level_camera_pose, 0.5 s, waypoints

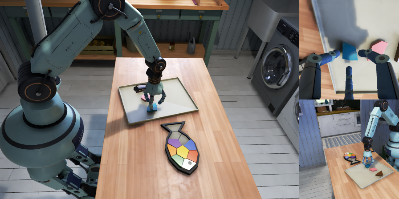R 44 753 769, 0 100 0, 25 0 97, 53, tips 0 -35 147, 30 17 146, -30 17 146. Base. Camera 1604, 2 69 73, 100 -3 0
R511688442500600500525500597053t500500500i500500500m500500500 B500500500

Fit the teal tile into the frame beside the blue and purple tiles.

R511695442500600500524500597054i500499500m500499500
